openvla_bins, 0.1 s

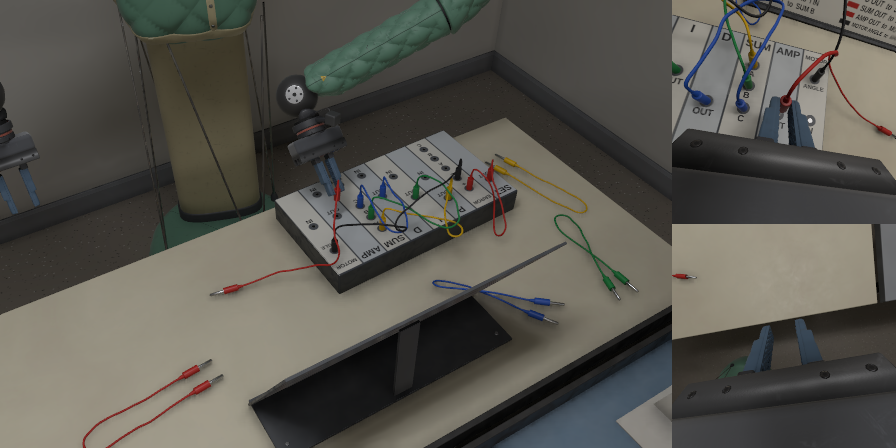R -581 -39 1341, 22 90 38, -84 38 -39, 29. L -3 -75 1520, 38 92 6, -85 37 -38, 12. Camera 1938, 0 -72 -70

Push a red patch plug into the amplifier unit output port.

128 128 128 128 128 128 68 128 129 129 128 128 128 0
